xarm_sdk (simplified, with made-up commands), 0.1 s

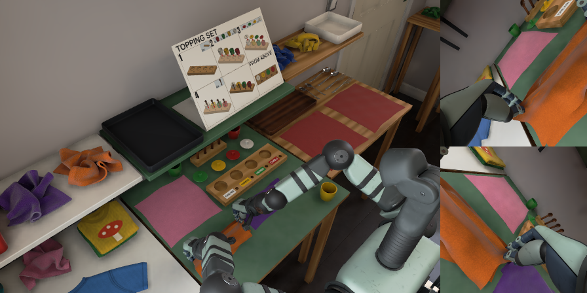R 525 50 60, -1 0 -100, 100 -1 -1, 0, tips 12 34 105, 18 42 106, 2 40 104, -11 38 102. L 522 257 59, -1 -1 -100, -100 0 1, 0, tips 14 -32 104, 17 -45 105, 4 -41 105, -11 -38 102. Base. Camera -8 626 1165, 54 -49 -69, -68 -73 -1
right.set_servo_cartesian([524.7, 50.1, 60.5, -179.6, 0.0, 89.4])
right.set_gripper_position(0)
right.move_thumb(12.4, 34.2, 104.9)
right.move_index(18.5, 42.4, 105.6)
right.move_middle(1.9, 40.0, 104.4)
right.move_ring(-10.6, 38.3, 102.1)
left.set_servo_cartesian([522.0, 256.5, 58.8, 179.5, -0.3, -90.2])
left.set_gripper_position(0)
left.move_thumb(14.1, -32.2, 104.5)
left.move_index(17.1, -44.8, 105.5)
left.move_middle(3.9, -40.7, 105.1)
left.move_ring(-10.8, -38.4, 101.7)
base.move(0.0, 0.0, 0.0)

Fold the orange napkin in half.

right.set_servo_cartesian([535.9, 49.6, 49.7, -179.8, -0.1, 89.5])
right.move_thumb(17.8, 72.5, 81.3)
right.move_index(14.6, 18.7, 93.0)
right.move_middle(4.5, 31.6, 98.9)
right.move_ring(-10.6, 38.5, 102.0)
left.set_servo_cartesian([533.0, 257.9, 47.7, 179.7, -0.2, -90.2])
left.move_thumb(17.8, -68.1, 82.2)
left.move_index(16.2, -22.5, 93.6)
left.move_middle(4.8, -30.1, 98.7)
left.move_ring(-10.7, -39.1, 102.1)
